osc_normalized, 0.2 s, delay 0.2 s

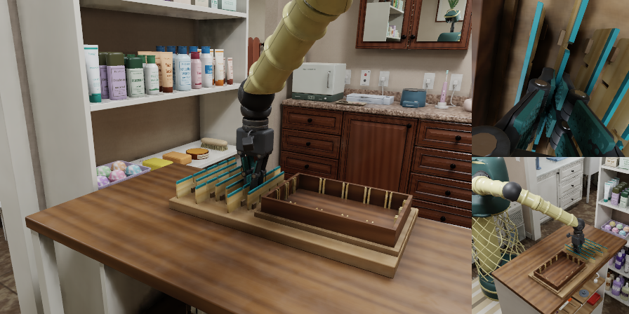R 876 -322 61, 0 0 -100, 41 91 0, 3. Base. Camera -4 -404 396, 95 14 -28, 15 -99 1

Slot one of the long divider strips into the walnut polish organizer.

[-0.004, -0.051, 0.229, -0.005, 0.000, -0.042, 1.00, 0.000, 0.000, 0.000]
